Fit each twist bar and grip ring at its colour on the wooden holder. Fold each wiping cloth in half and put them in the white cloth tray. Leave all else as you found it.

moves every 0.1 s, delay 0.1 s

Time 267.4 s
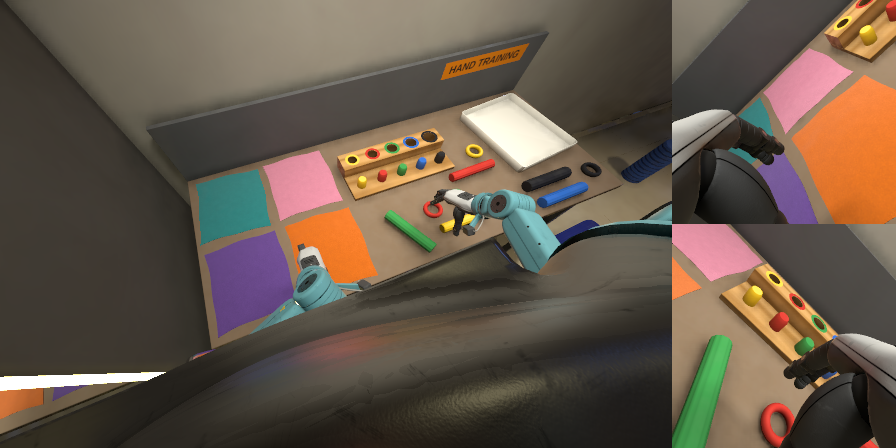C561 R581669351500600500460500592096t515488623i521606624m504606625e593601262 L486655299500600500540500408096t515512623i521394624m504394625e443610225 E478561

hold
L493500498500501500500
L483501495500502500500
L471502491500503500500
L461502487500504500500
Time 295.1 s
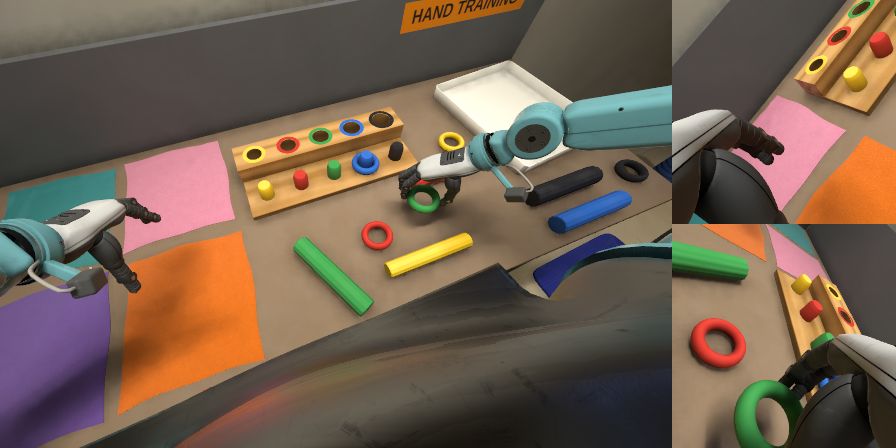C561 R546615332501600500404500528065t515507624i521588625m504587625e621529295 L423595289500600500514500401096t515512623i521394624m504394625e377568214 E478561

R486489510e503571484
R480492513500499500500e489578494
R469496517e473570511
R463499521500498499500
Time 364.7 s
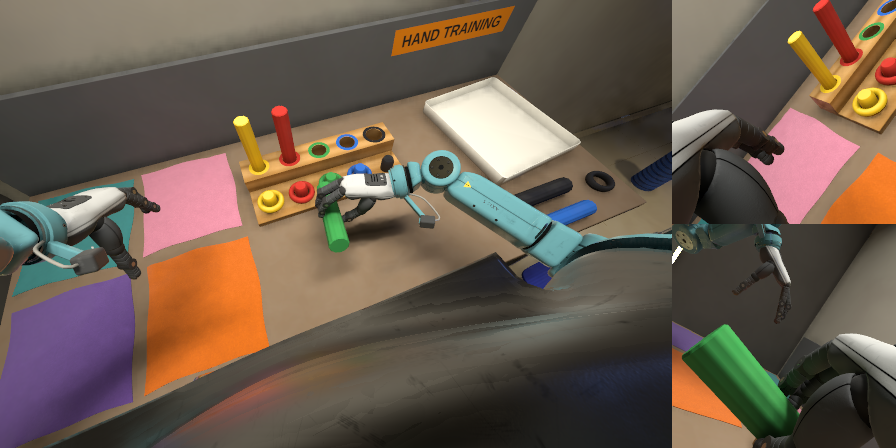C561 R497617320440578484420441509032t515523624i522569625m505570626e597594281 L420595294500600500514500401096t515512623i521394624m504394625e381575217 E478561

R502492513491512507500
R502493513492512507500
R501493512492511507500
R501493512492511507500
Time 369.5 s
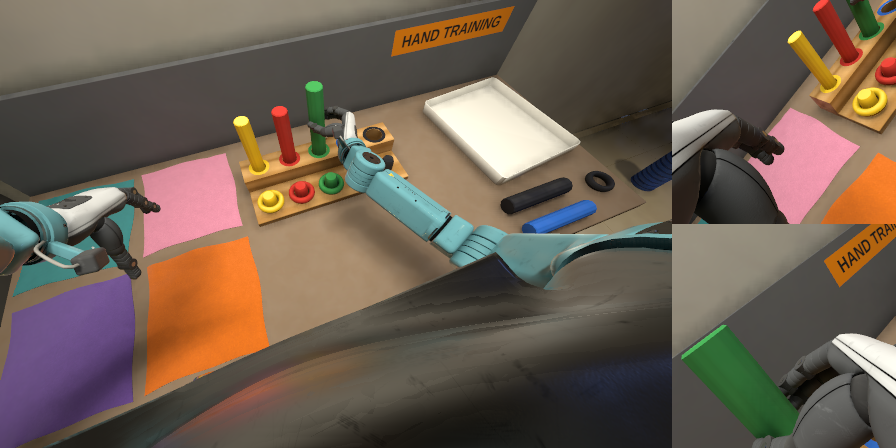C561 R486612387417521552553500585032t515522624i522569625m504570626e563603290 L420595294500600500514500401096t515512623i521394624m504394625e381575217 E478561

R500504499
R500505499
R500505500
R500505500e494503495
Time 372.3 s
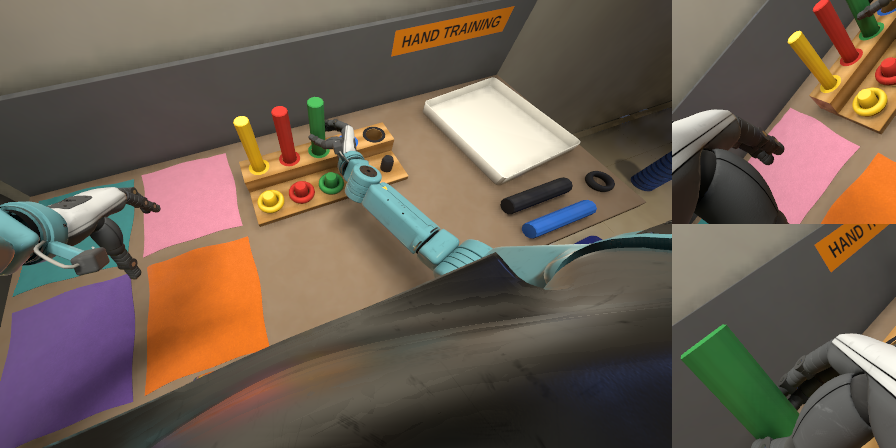C561 R486622387417521552553500585034t516521624i522570626m504570626e556606284 L420595294500600500514500401096t515512623i521394624m504394625e381575217 E478561

Rt500499500i500502500m500502500
Rt500495500i500505500m500506500
Rt500490500i500510500m500512500
Rt500490500i499510500
hold
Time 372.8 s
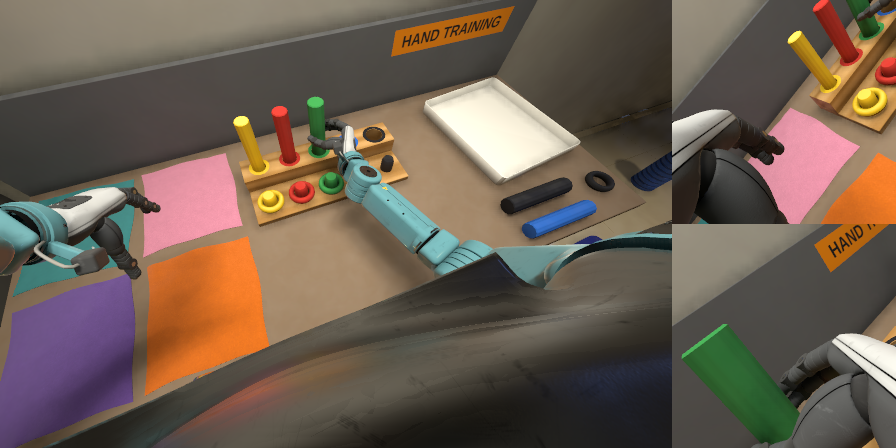C561 R486622386417521552553500585047t515515624i522577626m504578626e556606284 L420595294500600500514500401096t515512623i521394624m504394625e381575217 E478561

Rt500498500
hold
hold
hold
R509497495
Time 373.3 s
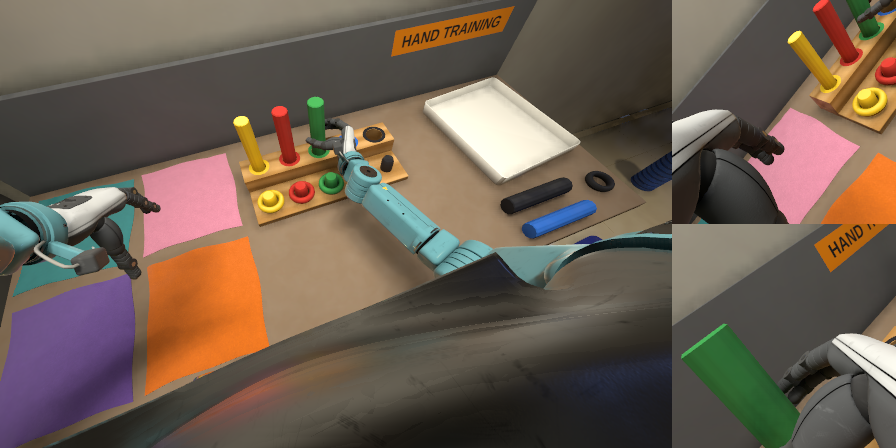C561 R486622386417521552553500585060t515509624i521584626m504585626e556606284 L420595294500600500514500401096t515512623i521394624m504394625e381575217 E478561

R520494488
R530491482500499499500
R536489479500499498500
R541492480499497494500e557487493
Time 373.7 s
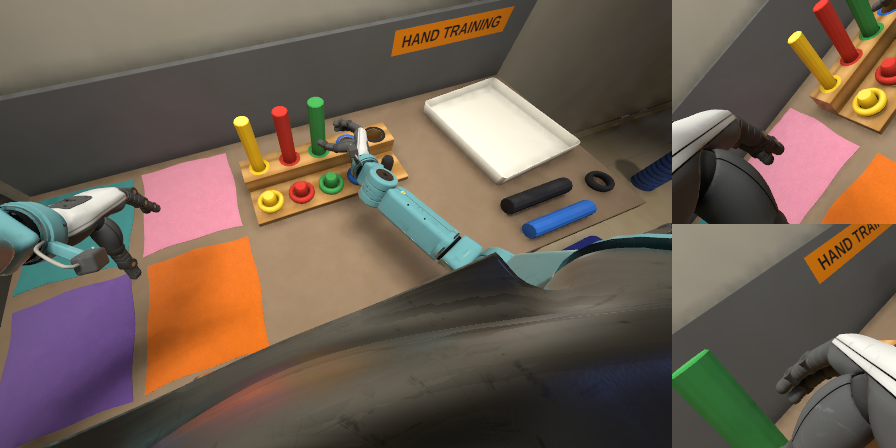C561 R495619381417522551553500585060t515509624i521584626m504585626e566607281 L420595294500600500514500401096t515512623i521394624m504394625e381575217 E478561

R543496483499495490500e562478501
R545500486499493487500
R545501487499492485500
R544500488499492485500
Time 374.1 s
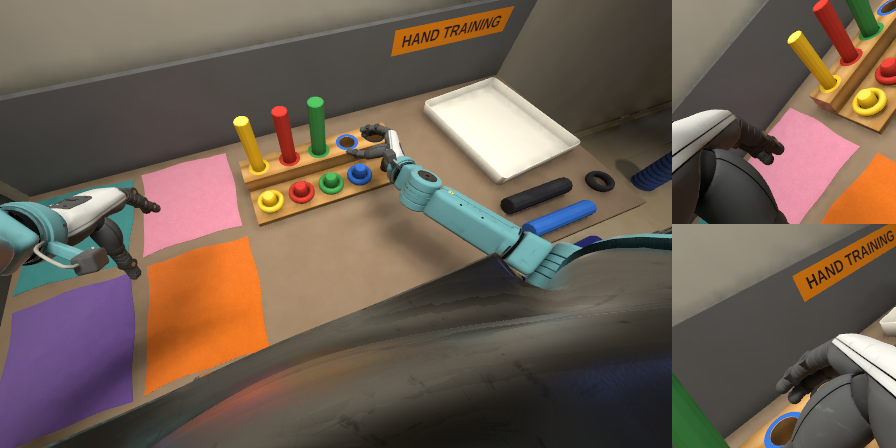C561 R512618375418533546547495588060t515509624i521584626m504585626e591598280 L420595294500600500514500401096t515512623i521394624m504394625e381575217 E478561

R544501488498493485500
R544501487498493485500e543452503
R545501487498492485500
R545501488499492485500
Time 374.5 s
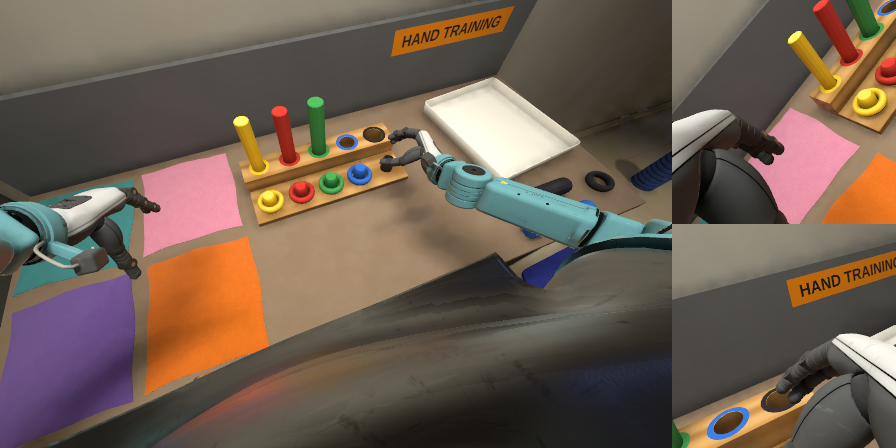C561 R534619368424554535533486593060t515509624i521584626m504585626e611581282 L420595294500600500514500401096t515512623i521394624m504394625e381575217 E478561

R544501487499493485500
R543501487498493485500
R541501488498493485500e517461492
R541502488498493485500e513471486
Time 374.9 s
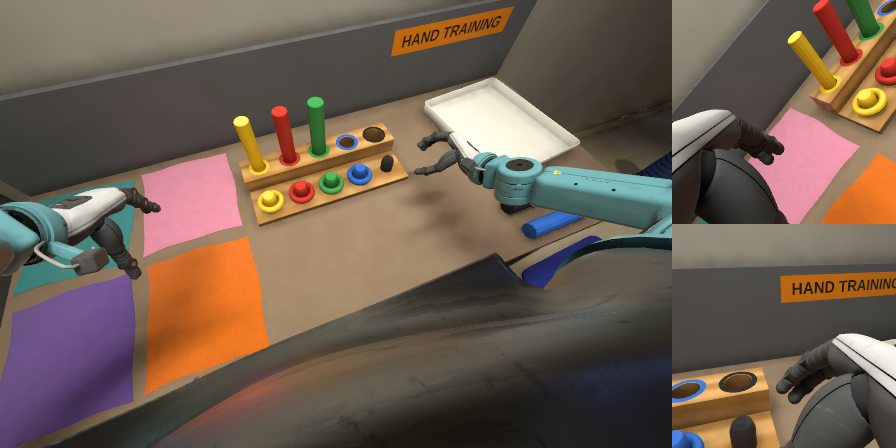C561 R553620363434571526519482596060t515509624i521584626m504585626e623560281 L420595294500600500514500401096t515512623i521394624m504394625e381575217 E478561

R541502488498493486500e511476483
R533501490499494488500
R523501493500496492500
R517501495500497494500
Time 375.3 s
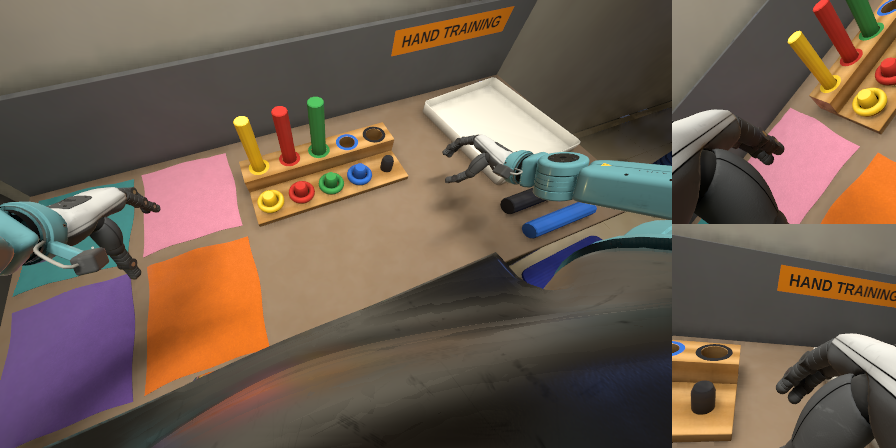C561 R568621358446582520507481598060t515509624i521584626m504585626e628550275 L420595294500600500514500401096t515512623i521394624m504394625e381575217 E478561

R516501496499498494500
R516502495499498494500
R517501495499498494500
R516500496499498495500
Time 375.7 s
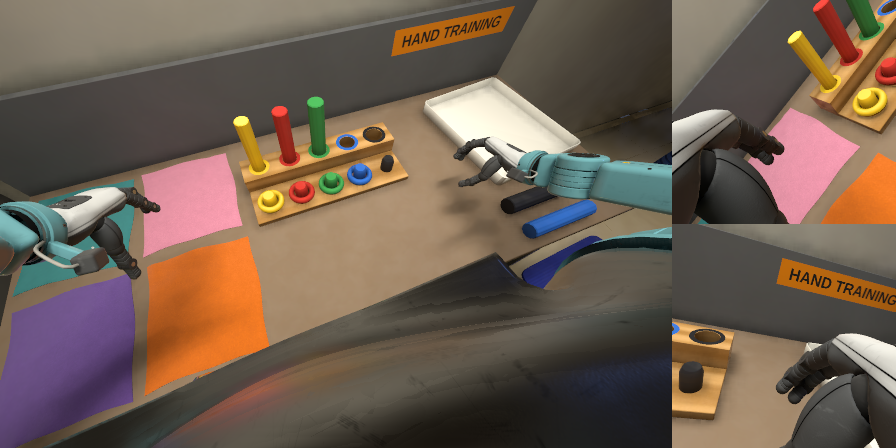C561 R575622357452586518502481598060t515509624i521584626m504585626e629547272 L420595294500600500514500401096t515512623i521394624m504394625e381575217 E478561

R515500496499497495500
R515501495500497494500
R515501495500497494500e500508486
R515501495499497495500e500506488
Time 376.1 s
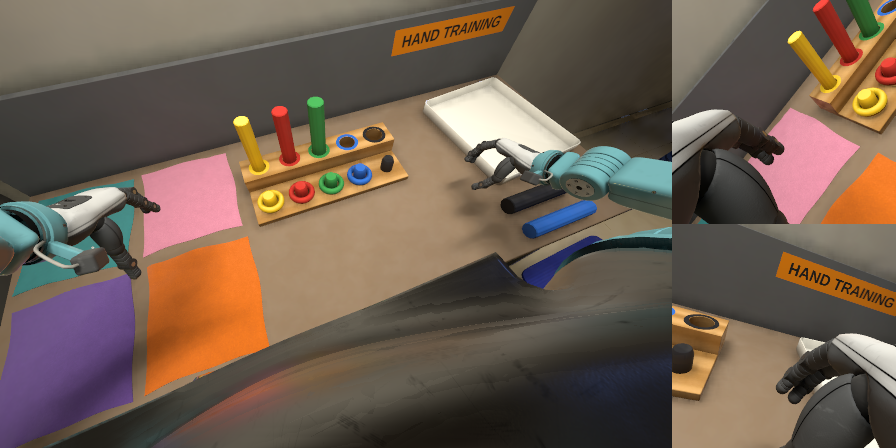C561 R583622354459590515497482598060t515509624i521584626m504585626e629548267 L420595294500600500514500401096t515512623i521394624m504394625e381575217 E478561

R522502493499496492500e500504487
R534502489499494488500e500505479
R541502487499492485500e498512475
R543502486498492484500e495519475
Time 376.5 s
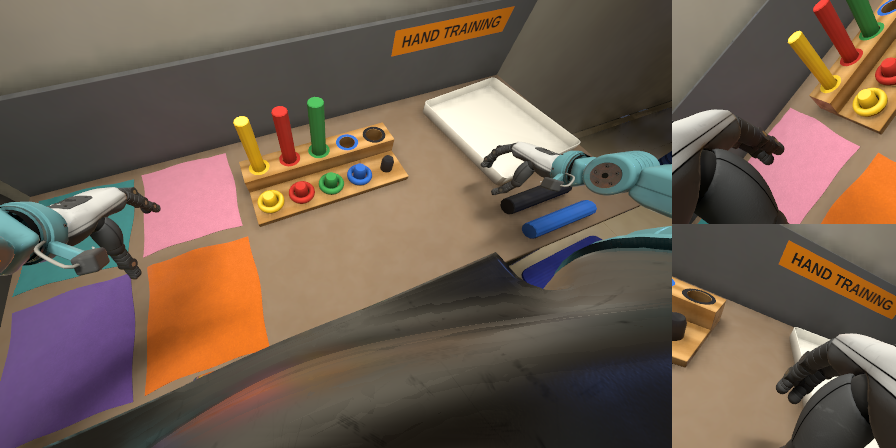C561 R595623351471595512488484598060t515509624i521584626m504585626e630550260 L420595294500600500514500401096t515512623i521394624m504394625e381575217 E478561

R543502487498492484500e493522478
R544503486499492485500e491524481
R544503486499493485500e490524484
R543503486498493484500e490522489
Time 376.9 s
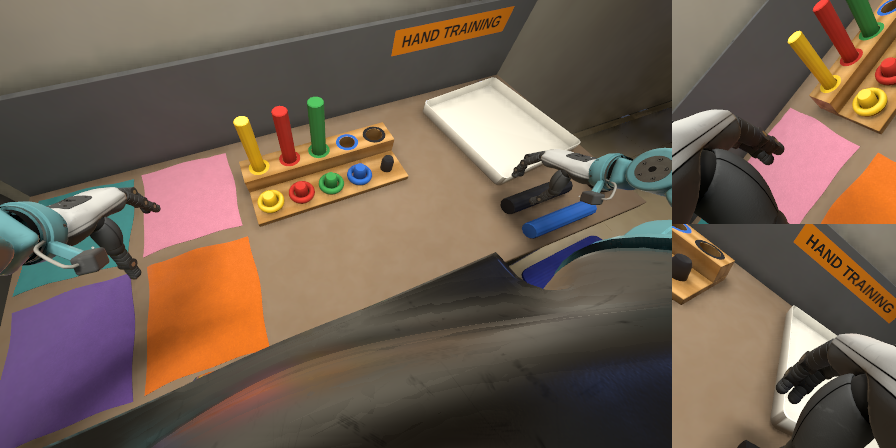C561 R614624345492599508474490596060t515509624i521584626m504585626e627560250 L420595294500600500514500401096t515512623i521394624m504394625e381575217 E478561

R542504487498493485500e490521493
R543506487498493486500e494511495
R539510488499495489500e499502499
R533515491499497493500e500501503
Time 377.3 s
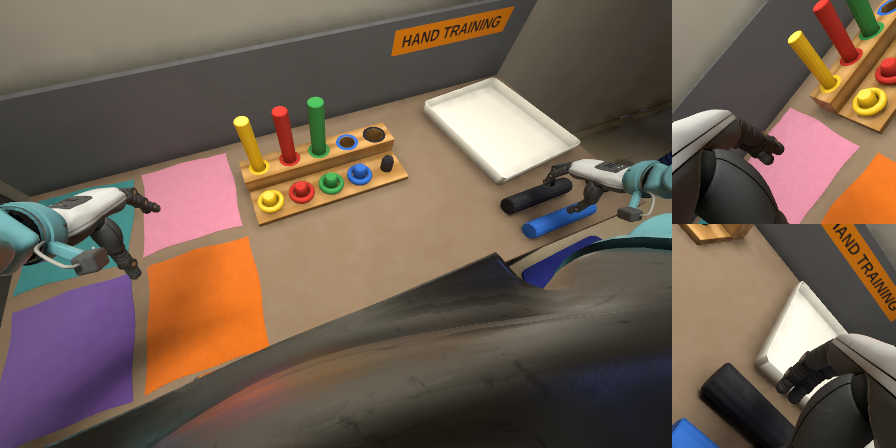C561 R633626340512599507463498593060t515509624i521584626m504585626e623568247 L420595294500600500514500401096t515512623i521394624m504394625e381575217 E478561

R526516495
R519514497
R511510498
R505504499
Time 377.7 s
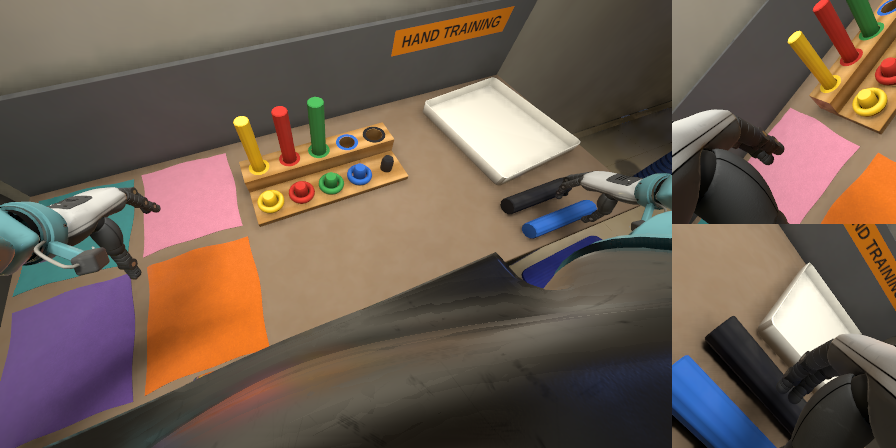C561 R643632338515599506461500592060t515509624i521584626m504585626e623569249 L420595294500600500514500401096t515512623i521394624m504394625e381575217 E478561

hold
hold
R500501500
R500508499500501499500
R500516498
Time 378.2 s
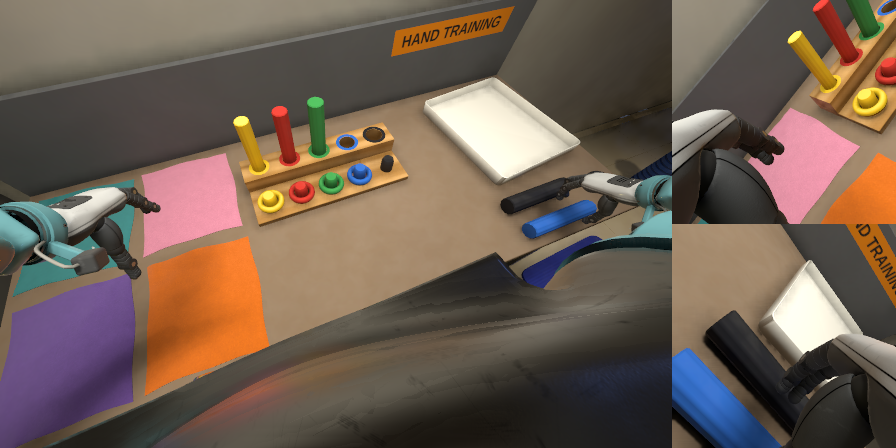C561 R644633338516599506461500592060t515509624i521584626m504585626e623570249 L420595294500600500514500401096t515512623i521394624m504394625e381575217 E478561

R500522498
R500523500
R500521500
R500517500
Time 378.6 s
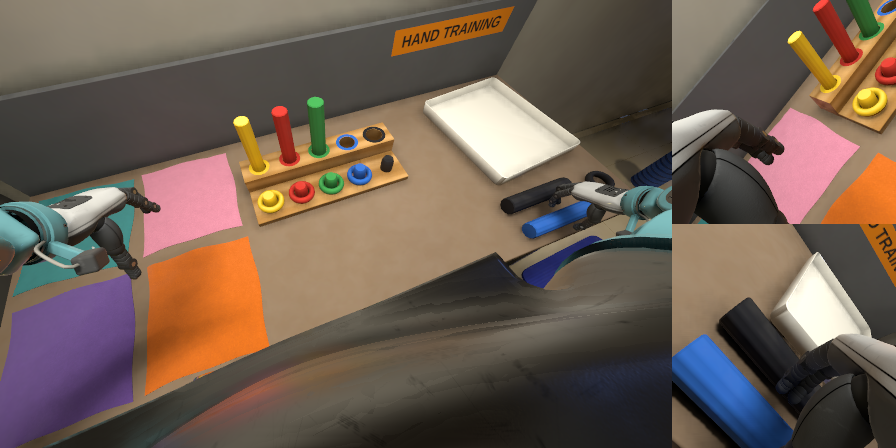C561 R644641337516598506462501592060t515509624i521584626m504585626e621574251 L420595294500600500514500401096t515512623i521394624m504394625e381575217 E478561

R500512500
R500507500
hold
hold
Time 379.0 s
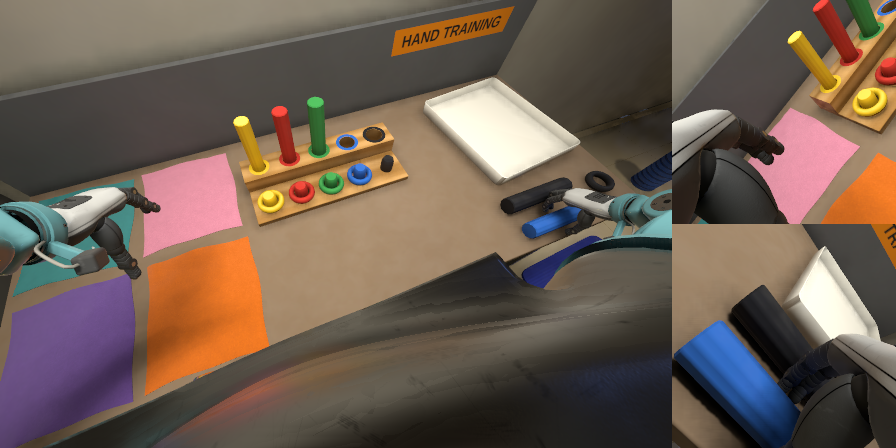C561 R644647337517598506462501592060t515509624i521584626m504585626e619576252 L420595294500600500514500401096t515512623i521394624m504394625e381575217 E478561

R500500500
hold
Rt500503500i500498500m500497500
R500500500501500500500t500509500i500493500m500491500
Rt500512500i500489500m500488500
Rt500511500i500488500m500487500
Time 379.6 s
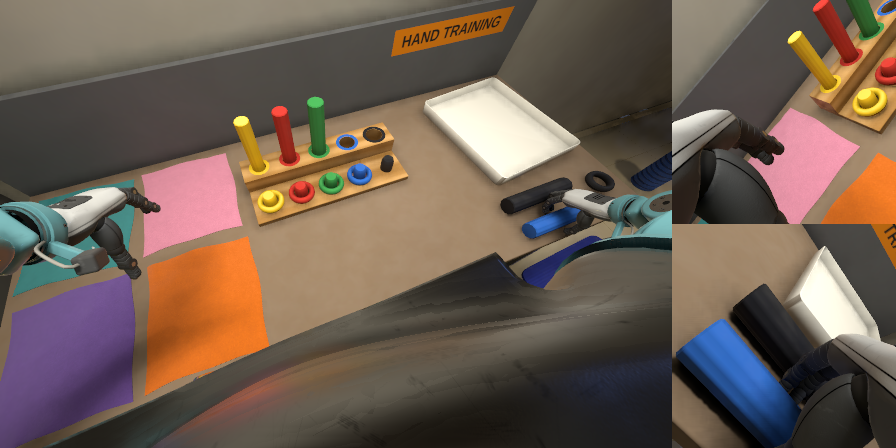C561 R644647337517598507462500593050t515514625i521580626m504580626e619577252 L420595294500600500514500401096t515512623i521394624m504394625e381575217 E478561

Rt500510500i500487500m500487500
Rt500499499i500498499m500499499
Rt501511498i500493498m500497498
Rt502524494i500487496m500494497
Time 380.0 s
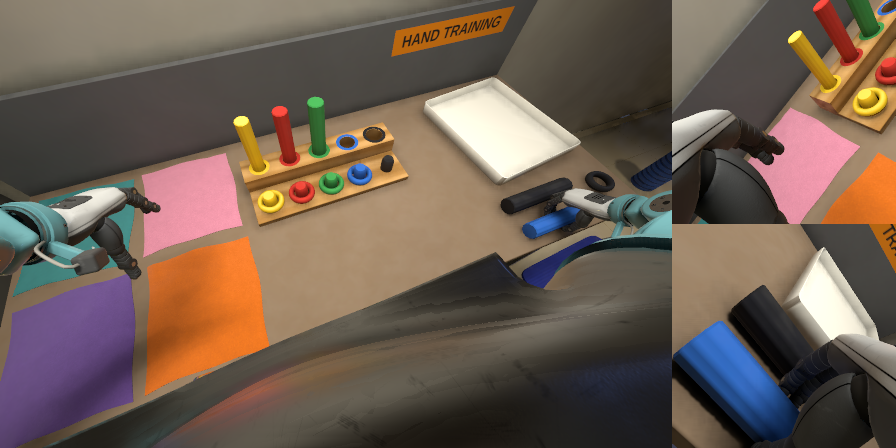C561 R644647337517598507462500592039t515518625i521573626m504573626e619577252 L420595294500600500514500401096t515512623i521394624m504394625e381575217 E478561

Rt502531490i499481494m500490496
Rt502529491i499480494m500489496
Rt502530491i499478494m500487496
hold
hold
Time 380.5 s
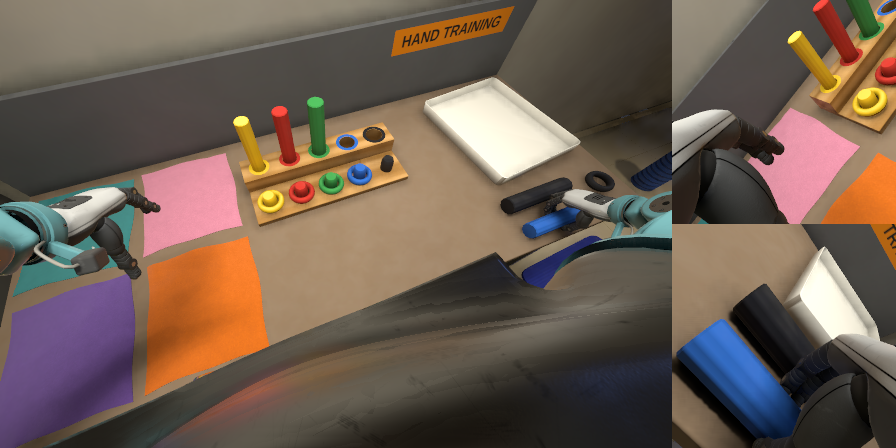C561 R644647337516598507462500592035t515522624i521572625m504573625e619577252 L420595294500600500514500401096t515512623i521394624m504394625e381575217 E478561

Rt503530490
hold
R500498500
R500489500
R500477500
R500465500
